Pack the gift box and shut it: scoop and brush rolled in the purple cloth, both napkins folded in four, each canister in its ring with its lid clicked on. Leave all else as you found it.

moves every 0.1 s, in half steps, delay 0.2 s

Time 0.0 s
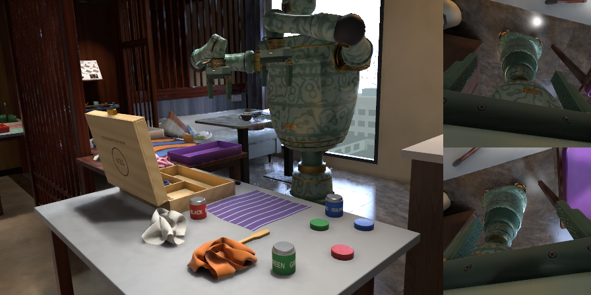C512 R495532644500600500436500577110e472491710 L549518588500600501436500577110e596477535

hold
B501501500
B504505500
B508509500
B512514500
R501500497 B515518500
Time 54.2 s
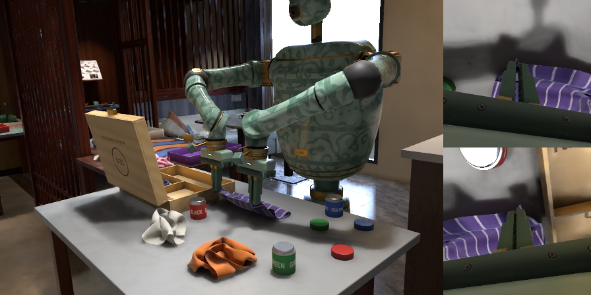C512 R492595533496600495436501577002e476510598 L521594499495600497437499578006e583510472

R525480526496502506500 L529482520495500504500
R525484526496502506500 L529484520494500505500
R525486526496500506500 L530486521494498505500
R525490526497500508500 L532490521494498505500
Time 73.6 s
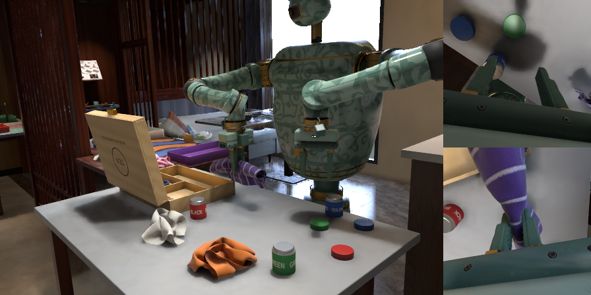C512 R507583543500600500579500561015e473519606 L563577497500600500407500536059e622501461

R433500547501498502500
R435500546500498500500
R435500546500498500500
R435502546
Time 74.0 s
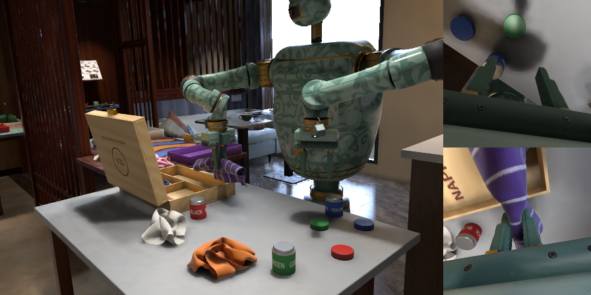C512 R493583552500600500578500562015e469516620 L563577497500600500407500536059e622501461

R433502547500498500500
R433502547
R433504547501498502500
R435504546
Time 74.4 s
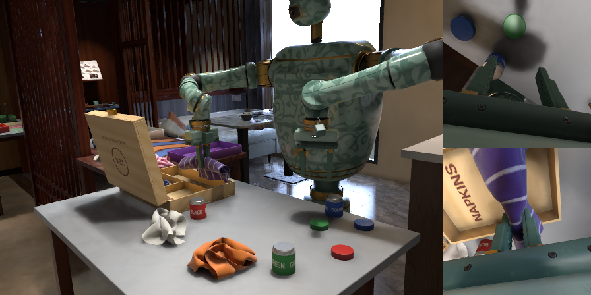C512 R478584562500600500577500563015e468515632 L563577497500600500407500536059e622501461

R437506545500498500500
R439514544
R452534534
R465552521
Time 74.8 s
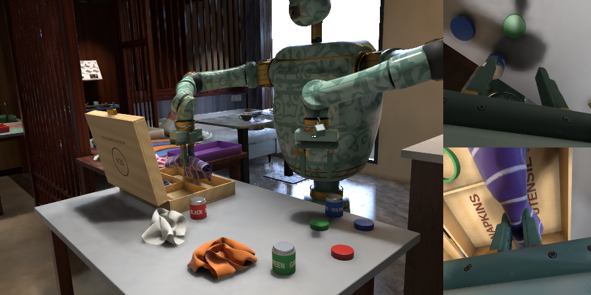C512 R464585572500600500576500565015e469513642 L563577497500600500407500536059e622501461

R482552508
R494542501499500503500
R500522500
hold
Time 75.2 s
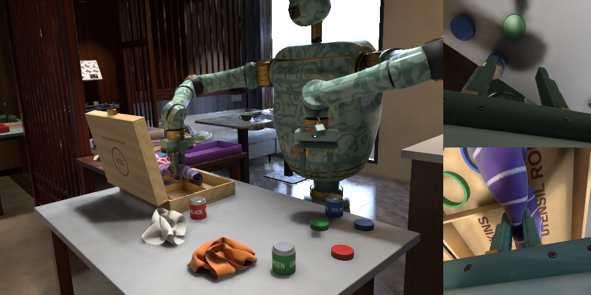C512 R456594577501600500576499565015e469517644 L563577497500600500407500536059e622501461

hold
hold
R499496498497500504500
R496492497495500504500
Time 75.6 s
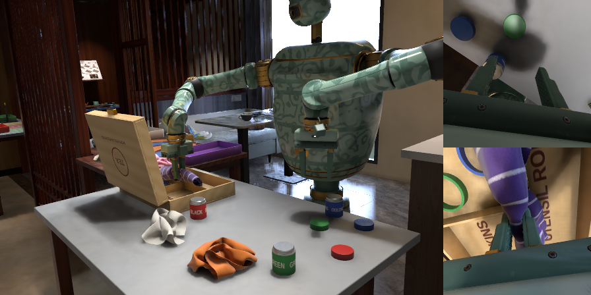C512 R456597577500600500576500565015e470519644 L563577497500600500407500536059e622501461

R496488497493500508500
R496484495491500513500
R496484495489500514500
R493484494489500514500
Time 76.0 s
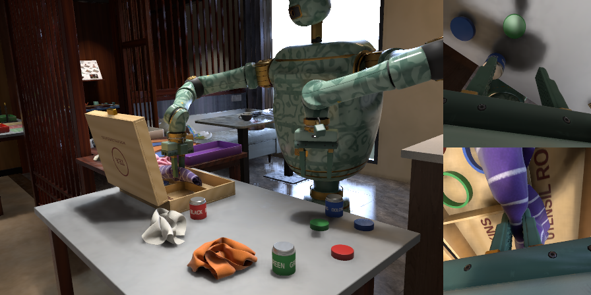C512 R455596577495600496576507565015e470518646 L563577497500600500407500536059e622501461

R493486494489500514500
R493488494489500514500
R493494494489500514500
R493498494488500512500
